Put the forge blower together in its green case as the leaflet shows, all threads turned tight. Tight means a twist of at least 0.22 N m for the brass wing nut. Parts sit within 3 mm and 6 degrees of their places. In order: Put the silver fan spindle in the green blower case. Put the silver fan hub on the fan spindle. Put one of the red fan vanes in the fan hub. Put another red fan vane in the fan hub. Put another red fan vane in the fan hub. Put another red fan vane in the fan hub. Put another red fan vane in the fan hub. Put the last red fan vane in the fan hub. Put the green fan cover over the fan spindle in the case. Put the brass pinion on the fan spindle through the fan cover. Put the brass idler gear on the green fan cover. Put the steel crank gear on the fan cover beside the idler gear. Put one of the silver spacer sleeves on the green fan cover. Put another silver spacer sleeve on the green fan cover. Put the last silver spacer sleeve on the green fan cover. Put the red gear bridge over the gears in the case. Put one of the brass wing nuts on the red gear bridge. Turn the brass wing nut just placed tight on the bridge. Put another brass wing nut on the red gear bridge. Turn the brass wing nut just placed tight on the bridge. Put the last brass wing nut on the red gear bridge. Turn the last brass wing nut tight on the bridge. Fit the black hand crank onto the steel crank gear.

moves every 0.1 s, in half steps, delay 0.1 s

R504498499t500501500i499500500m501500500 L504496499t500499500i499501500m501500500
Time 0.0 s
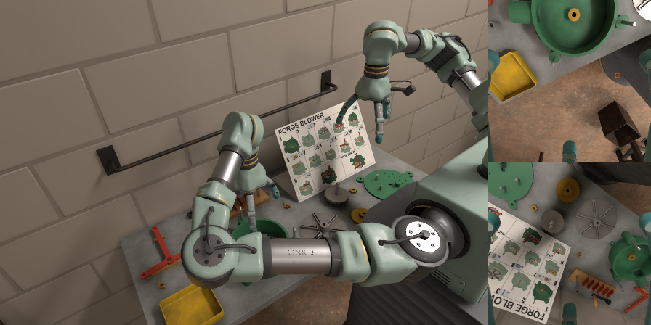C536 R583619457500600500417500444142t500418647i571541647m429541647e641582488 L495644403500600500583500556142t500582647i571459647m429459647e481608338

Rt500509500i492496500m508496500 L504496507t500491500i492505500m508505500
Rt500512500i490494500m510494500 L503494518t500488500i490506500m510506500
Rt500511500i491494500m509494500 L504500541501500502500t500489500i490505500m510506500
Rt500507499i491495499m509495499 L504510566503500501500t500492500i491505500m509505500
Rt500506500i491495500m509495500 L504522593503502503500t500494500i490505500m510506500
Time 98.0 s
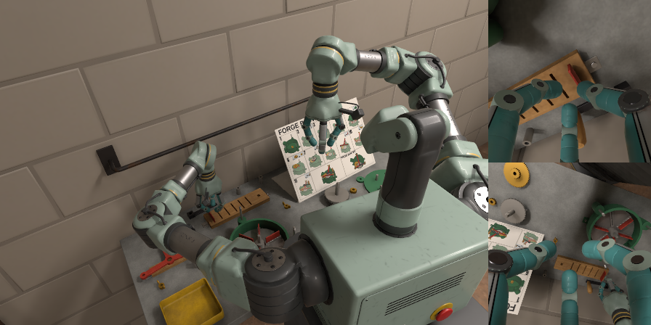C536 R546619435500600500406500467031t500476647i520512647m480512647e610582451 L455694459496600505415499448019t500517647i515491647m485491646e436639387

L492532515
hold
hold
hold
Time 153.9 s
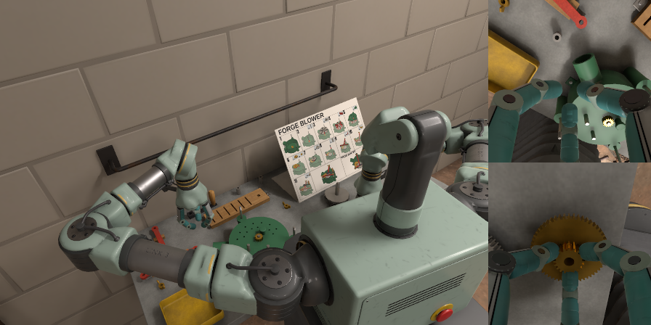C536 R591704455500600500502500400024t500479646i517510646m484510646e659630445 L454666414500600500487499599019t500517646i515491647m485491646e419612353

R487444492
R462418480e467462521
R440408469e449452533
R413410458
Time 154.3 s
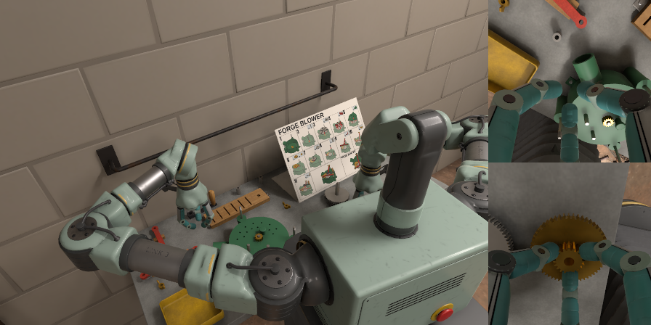C536 R588697454500600500502500400024t500479646i517510646m484510646e658627446 L454666414499600500487500599019t500517646i515491647m485491646e419612353

R399418452
R387428447m514490492
R382436445
R379444442
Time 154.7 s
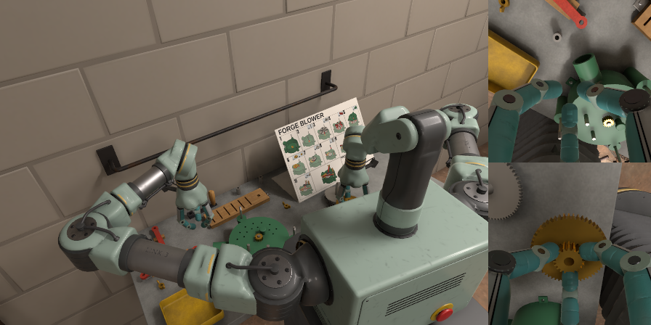C536 R572685447500600500502500400024t500479646i517510646m484510646e644621453 L454666414500600500487500599019t500517646i515491647m485491646e419612353

R376448440
R375454441501500502500
R375456441
R374460439
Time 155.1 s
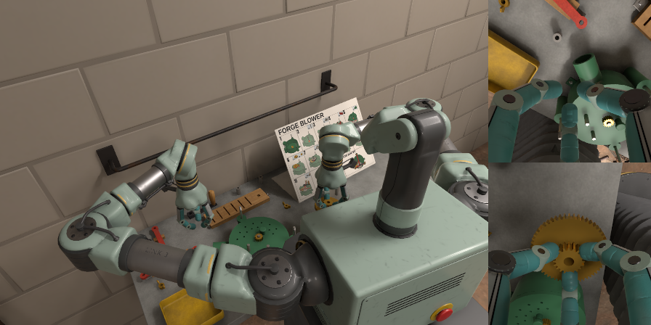C536 R552677438500600500502500400024t500479646i517510646m484510646e622618459 L454666414500600500487499599019t500517646i515491647m485491646e419612353

R374464439
R372468440
R372472440
R372476440
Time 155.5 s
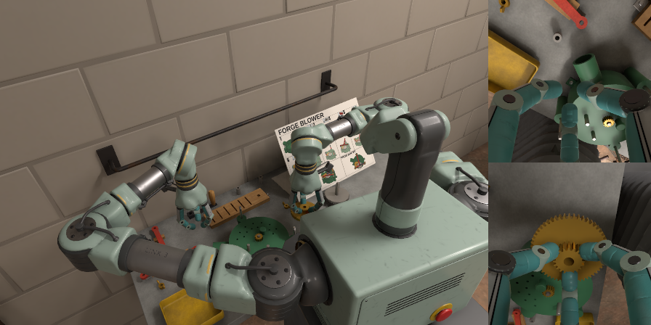C536 R531673429500600500502500400024t500479646i517510646m484510646e598615459 L454666414500600500487499599019t500517646i515491647m485491646e419612353

R374478439
R374484439
R374490439503500501500
R376504440
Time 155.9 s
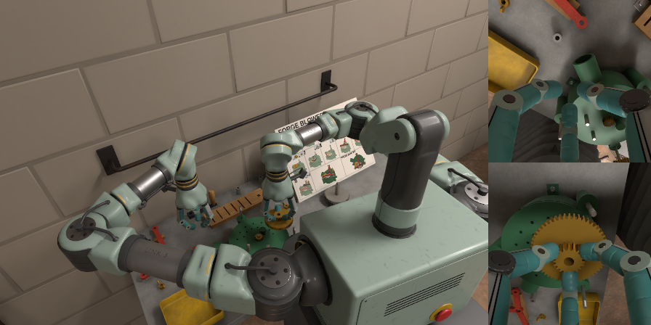C536 R511670420500600500502500400024t500479646i517510646m484510646e576613453 L454666414500600501487499599019t500517646i515491647m485491646e419612353

R384518444
R405534452
R428548464
R457550478
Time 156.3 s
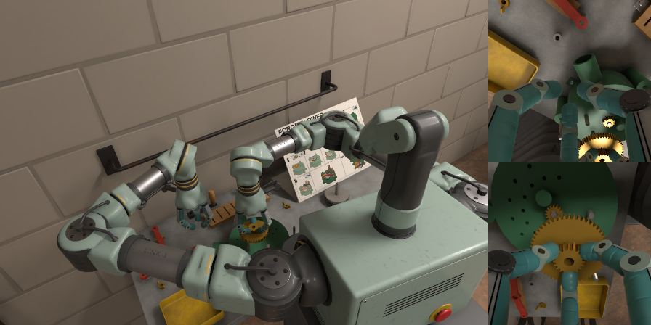C536 R493674412500600501502501400024t500479646i517510646m484510646e558614443 L454666414500600501487499599019t500517646i515491647m485491646e419612354

R480546490 L504496499
R494528495
hold
R501500497
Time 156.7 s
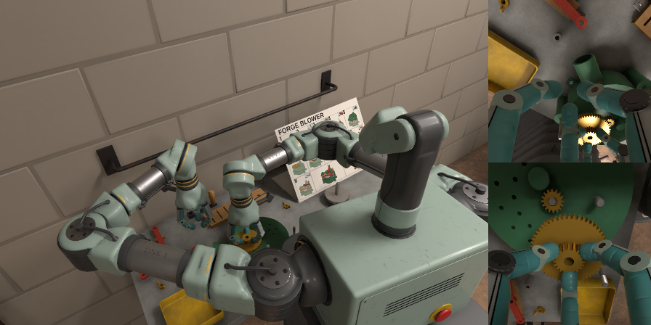C536 R489682410500600501502501400024t500479646i517510646m484510646e552619440 L454666414500600501487499599019t500517646i515491647m485491646e419612354

R501496497501500502500
hold
hold
hold
R504494499
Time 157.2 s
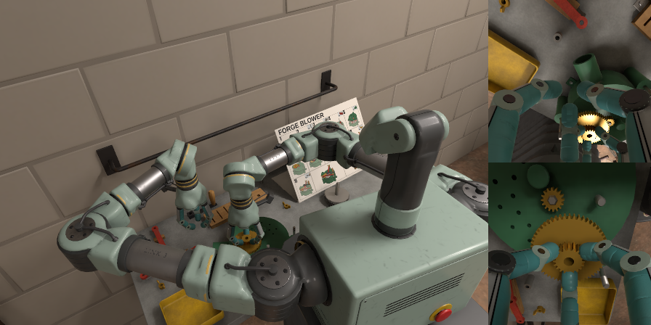C536 R488682410499600501502501400024t500479646i517510646m484510646e552620440 L454666414500600501487499599019t500517646i515491647m485491646e419612353

R506494498t500513494i487491493m513490493
hold
R506494500
hold
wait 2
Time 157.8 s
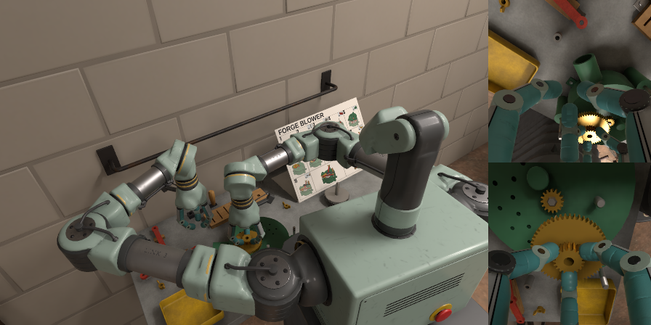C536 R489682410499600501502501400024t500479646i517510646m483509646e553620440 L454666414500600501487499599019t500517646i515491647m485491646e419612354

hold
R503496497501498502500
R505498496501496502500
R505500496
R503504497
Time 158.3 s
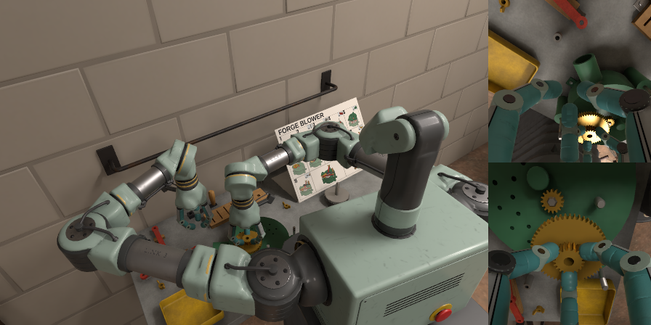C536 R489682410498600501503501400024t500479646i517510646m483509646e553620440 L454666414500600501487499599019t500517646i515491647m485491646e419612354

R503506497
R501506497
R504506499
R504504499501500502500
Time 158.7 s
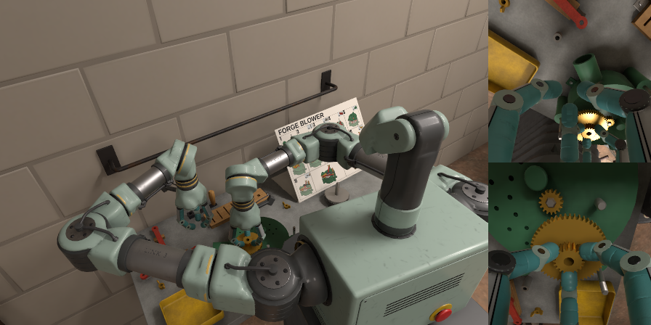C536 R489684410498600501504501400024t500479646i517510646m483509646e553621441 L454666414500600501487499599019t500517646i515491647m485491646e419612354

R504502499
Rm515491492
hold
hold
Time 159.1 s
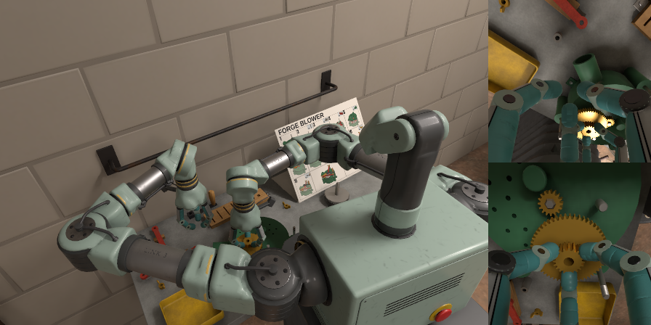C536 R489685410497600501504501400024t500479646i517509646m483509646e553622441 L454666414500600501487499599019t500517646i515491647m485491646e419612354

R502508499
R502522499
R502528499497500499500
R502524499
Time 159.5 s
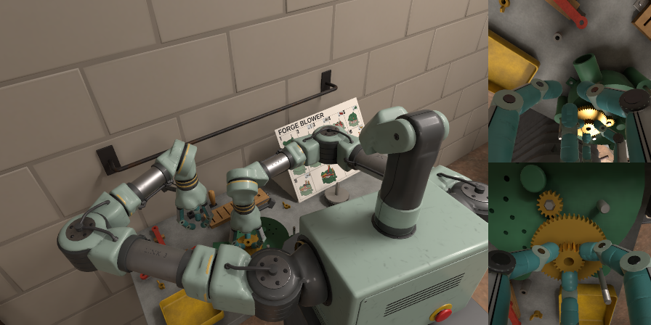C536 R489688410497600501504501400024t500479646i517509646m484509646e553623441 L454666414500600501487499599019t500517646i515491647m485491646e419612354

R501514497
hold
hold
R504496499
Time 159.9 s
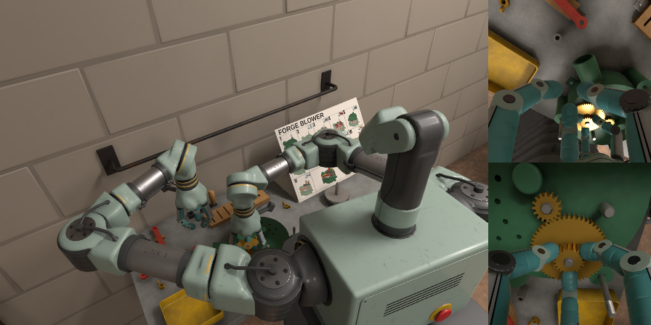C536 R489691410498600500504500400024t500479646i517509646m484509646e553626440 L454666414500600501487499599019t500517646i515491647m485491646e419612354

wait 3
R504498499t500510495i490493495m511493494
Rt500503499i497498499m504497499
Rt500499500i501500500m499500500
R502496499t500498500i502501500m498501500
Rt500497500i503502500m497502500
Rt500496500i504502500m497502500
Rt500495500i505503500m494503500
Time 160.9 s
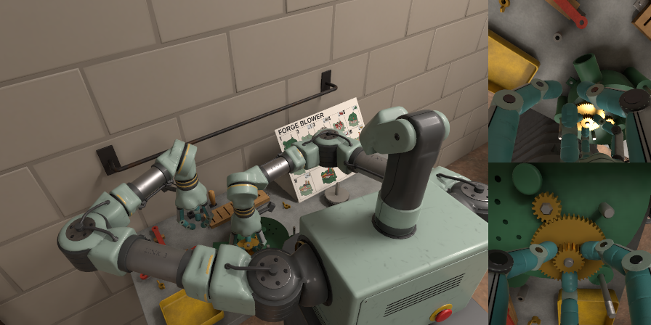C536 R489691410498600500504500400029t500477646i519511646m481511647e553626440 L454666414500600501487499599019t500517646i515491647m485491646e419612354

Rm495503500
hold
Ri501501501
hold
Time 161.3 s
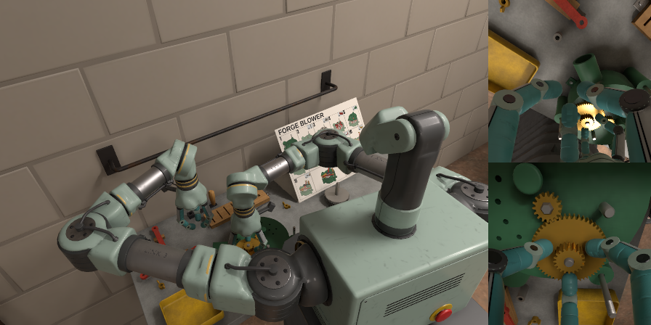C536 R489691410498600500504500400040t500472646i524513646m475514647e553626440 L454666414500600501487499599019t500517646i515491647m485491646e419612354

hold
R504494499
R504480499i501501500
R506464500
R516454510500504500500
R530454522500508500500
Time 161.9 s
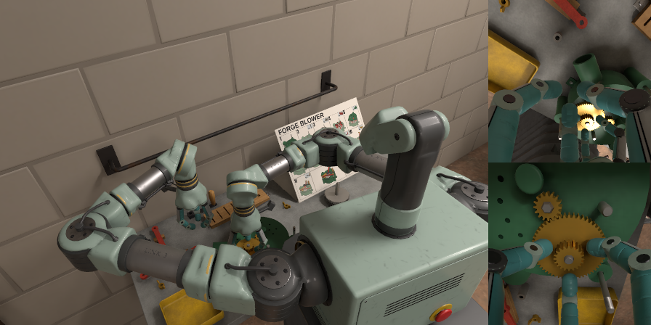C536 R489689410498600500504500400041t500472646i525514647m475514647e553625441 L454666414500600501487499599019t500517646i515491647m485491646e419612354

R553460542500514500500
R574466561500518500500
R593476576500524500500e593496557
R604482585500528500500
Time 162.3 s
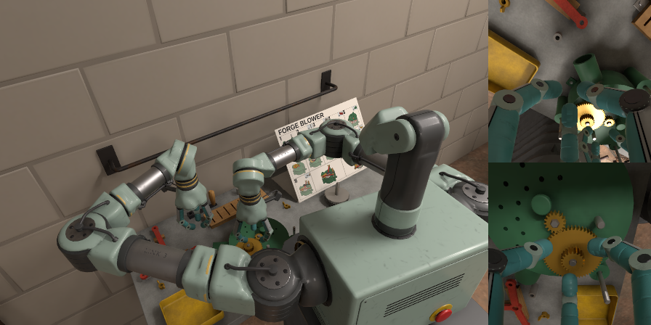C536 R495682415498600500498500400042t500472646i525515647m475514647e560621445 L454666414500600501487499599019t500517646i515491647m485491646e419612354

R608490590499532498500
R610494591499534498500
R610496591499536498500
R612496591499536498500
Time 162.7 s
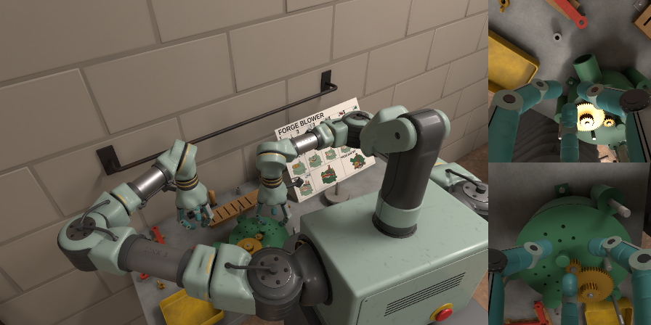C536 R511680429498600500482500402042t500472646i525515647m475514647e578621454 L454666414500600501487499599019t500517646i515491647m485491646e419612353

R610496591499536498500
R610496591499536498500
R610496591500538500500
R611498593500538500500
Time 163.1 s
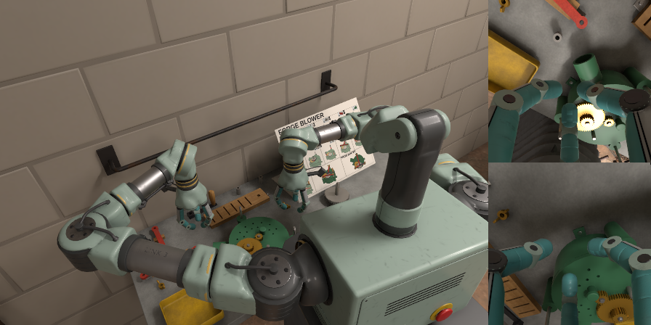C536 R529680444499600500463500407042t500472646i525515647m475514647e598621459 L454666414500600501487499599019t500517646i515491647m485491646e419612353

R613498592500538500500
R613498592501536497500
R612498591501534497500
R610500591501532497500
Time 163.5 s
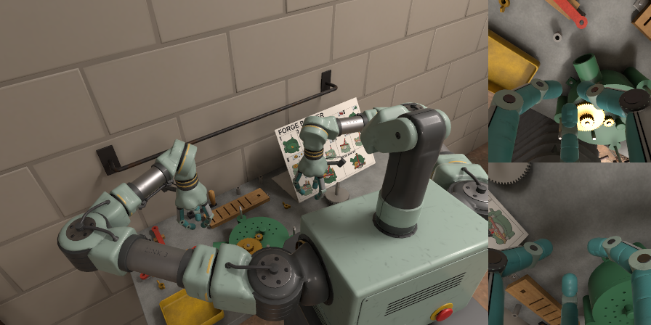C536 R546680458499600500445500417042t500472646i525515647m475514647e617621459 L454666414500600501487499599019t500517646i515491647m485491646e418612353

R607504588500530500500
R602510583500528500500
R588518573500524500500
R570528558499518498500
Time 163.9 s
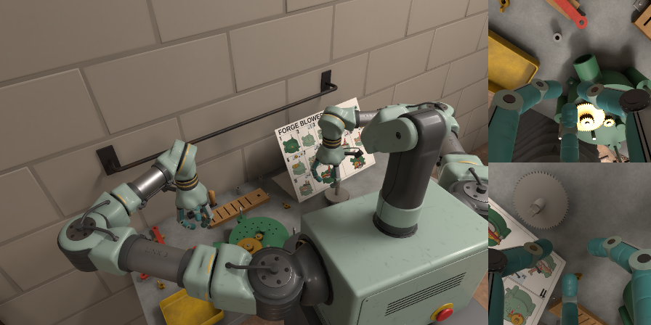C536 R563681472499600500432500427042t500472646i525515647m475514647e632621457 L454666414500600501487499599019t500517646i515491647m485491646e418612353

R547534538501512497500
R527536519
R513526508502504499500
hold
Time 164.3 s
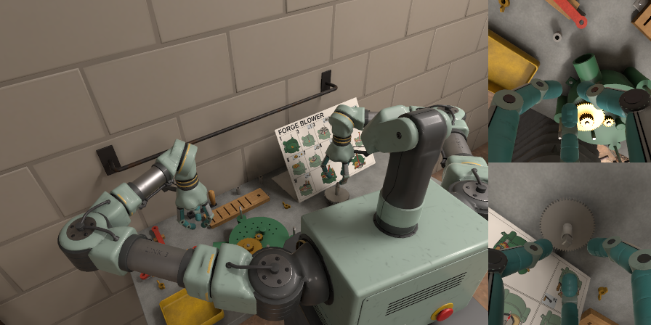C536 R572686480500600500426500433042t500472646i525515647m475514647e638623455 L454666414500600501487499599019t500517646i515491647m485491646e418612353

hold
R501500497
hold
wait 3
R497498499
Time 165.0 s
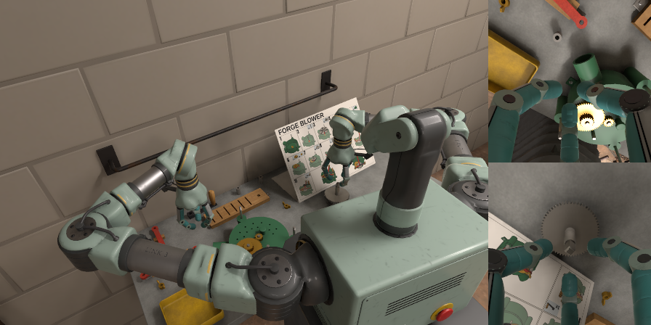C536 R572688480500600500425501434042t500472646i525515647m475514647e638624455 L454666414500600501487499599019t500517646i515491647m485491646e419612353

hold
hold
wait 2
Rt500504501i495497500m504498500
hold
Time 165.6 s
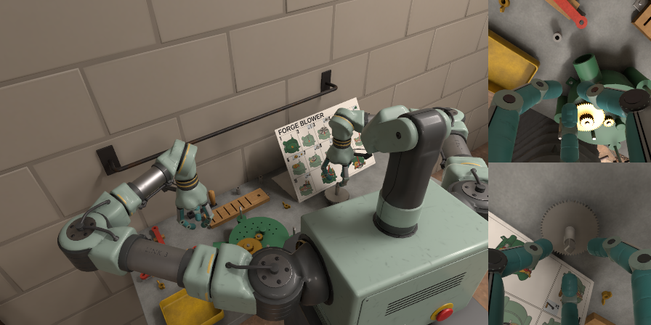C536 R572688480500600500425501434041t500472646i525515647m475514647e638624455 L454666414500600501487499599019t500517646i515491647m485491646e418612353

Rt500501500i498499499m502499499
Rt500505498i494496497m507496497
R501506497t500501500i499500500m501499500
R503520497499500503500i500500501
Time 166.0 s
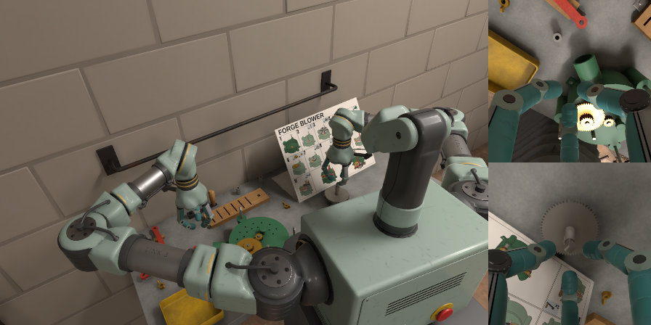C536 R572688480500600500425501434029t500477646i519511645m481511645e638624455 L454666414500600501487499599019t500517646i515491647m485491646e419612353

R503534497
R503544497
R503546497
R501546497
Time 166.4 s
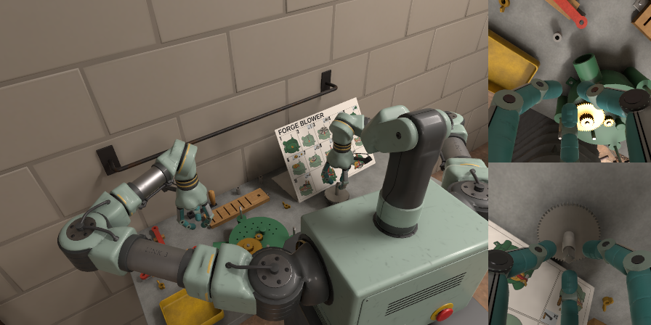C536 R572694480499600500425499434032t500476647i521512647m480512646e638627455 L454666414500600501487499599019t500517646i515491647m485491646e418612353

R501538497
hold
hold
hold
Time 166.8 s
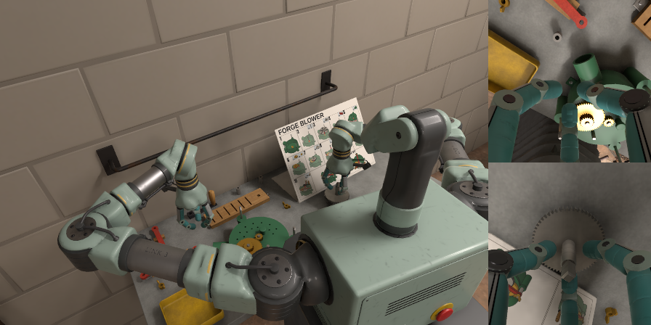C536 R572700480499600500425499434032t500476647i521512647m480512647e638631455 L454666414500600501487499599019t500517646i515491647m485491646e419612353

hold
Rt500505500i496498500m504498500
Rt500506500i491495500m509495500
Rt500506500i495497500m504498500
Rt500506500i495497500m505497500
